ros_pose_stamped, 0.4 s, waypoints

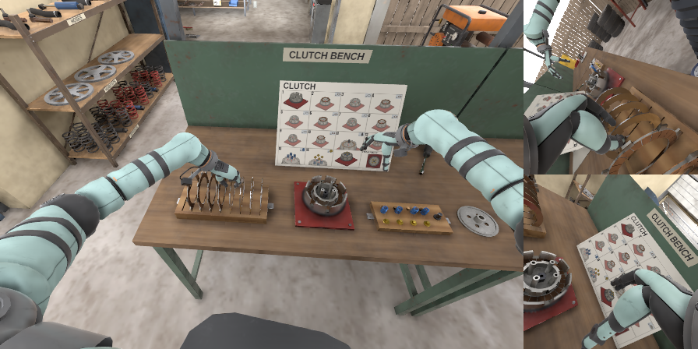R 643 -232 217, 0 0 -100, 83 56 0, 81, tips 13 -10 103, 18 89 104, 3 90 105. L 522 206 129, 19 2 -98, -12 99 0, 10, tips 13 -24 104, 13 -55 105, 6 -37 62. Base. Head 11 47. Camera 75 15 703, 66 13 -74, 19 -98 0
right_pose: {position: {x: 0.6432, y: -0.2318, z: 0.2172}, orientation: {x: 0.471, y: 0.882, z: -0.001, w: 0.001}}
right_gripper: {position: 0.0806}
right_thumb: {thumb_x: 0.0127, thumb_y: -0.0104, thumb_z: 0.1033}
right_index: {index_x: 0.0178, index_y: 0.0890, index_z: 0.1043}
right_middle: {middle_x: 0.0034, middle_y: 0.0897, middle_z: 0.1053}
left_pose: {position: {x: 0.5225, y: 0.2057, z: 0.1287}, orientation: {x: -0.061, y: 0.993, z: 0.005, w: 0.098}}
left_gripper: {position: 0.0096}
left_thumb: {thumb_x: 0.0126, thumb_y: -0.0237, thumb_z: 0.1042}
left_index: {index_x: 0.0130, index_y: -0.0553, index_z: 0.1048}
left_middle: {middle_x: 0.0056, middle_y: -0.0366, middle_z: 0.0617}
base: {forward: 0.0000, left: 0.0000, turn_left: 0.000}
head: {pan: 0.189, tilt: 0.826}

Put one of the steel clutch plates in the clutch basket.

right_pose: {position: {x: 0.6430, y: -0.2319, z: 0.2173}, orientation: {x: 0.471, y: 0.882, z: -0.001, w: 0.001}}
right_thumb: {thumb_x: 0.0126, thumb_y: -0.0103, thumb_z: 0.1033}
right_middle: {middle_x: 0.0034, middle_y: 0.0896, middle_z: 0.1053}
left_pose: {position: {x: 0.5227, y: 0.2057, z: 0.1270}, orientation: {x: -0.061, y: 0.993, z: 0.005, w: 0.099}}
left_gripper: {position: 0.0043}
left_thumb: {thumb_x: 0.0126, thumb_y: -0.0277, thumb_z: 0.1042}
left_index: {index_x: 0.0130, index_y: -0.0523, index_z: 0.1048}
left_middle: {middle_x: 0.0056, middle_y: -0.0367, middle_z: 0.0619}
base: {forward: 0.0000, left: -0.0001, turn_left: 0.000}
head: {pan: 0.188, tilt: 0.825}
